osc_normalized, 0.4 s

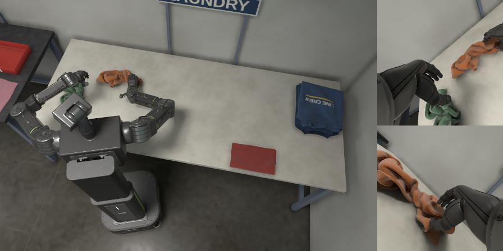R 645 -149 847, 57 -1 -82, 82 -2 57, 40, tips 13 13 104, 17 66 105, 4 66 105, -11 66 102, -23 68 92. L 569 109 1003, 9 -2 -100, -97 21 -9, 46, tips 12 -10 104, 18 -68 105, 3 -69 105, -11 -69 102, -23 -71 92. Base. Camera -549 -325 2467, 44 -9 -89, -15 -99 2

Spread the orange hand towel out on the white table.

[0.038, -0.008, -0.010, -0.009, -0.219, 0.000, 0.13, 0.000, 0.025, 0.000, 0.000, -0.017, -0.001, 0.000, -0.013, 0.000, 0.000, -0.029, 0.000, 0.000, -0.026, 0.000, 0.000, 0.000, 0.000, 0.000, 0.000, 0.000, -0.13, 0.000, 0.000, 0.000, 0.000, 0.000, 0.000, 0.000, 0.000, 0.000, 0.000, 0.000, 0.000, 0.000, 0.000, 0.000, 0.000, 0.000, 0.000]
